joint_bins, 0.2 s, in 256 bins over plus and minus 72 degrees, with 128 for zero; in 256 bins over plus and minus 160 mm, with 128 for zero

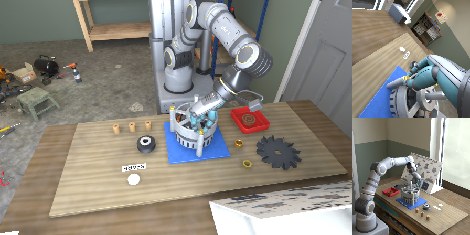R joints -23 31 -17 69 -28 88 103, 533 -8 129, 0 0 -100, -4 -100 0, 2, tips 12 29 105, 13 49 105, 5 38 53. Torso joints 404. Base. Camera 913 -127 527, -74 10 -67, 14 99 -1

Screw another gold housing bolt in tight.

128 116 131 145 121 110 112 0 125 118 131 126 138 131 128 128 128 128 128 128 128
